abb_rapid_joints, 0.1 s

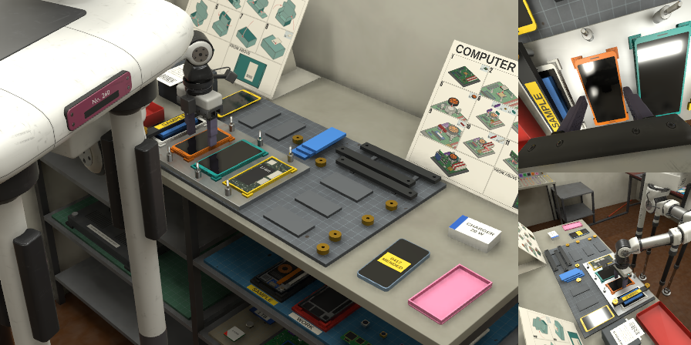R joints -68 99 101 112 85 77 -25, 687 110 901, 0 0 -100, -28 -96 0, 65. Torso joints 672. Base. Camera -774 -891 1929, 73 42 -54, 49 -87 -2
MoveAbsJ [-68.5,99.4,100.7,111.9,85.1,76.6,-25.5], vmax, fine, tool0;
g_MoveTo 65.2;
Set_torso [671.8];
Set_base [0.0,0.0,0.0];

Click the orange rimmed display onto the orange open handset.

g_MoveTo 61.2;
Set_base [-0.1,0.1,0.0];
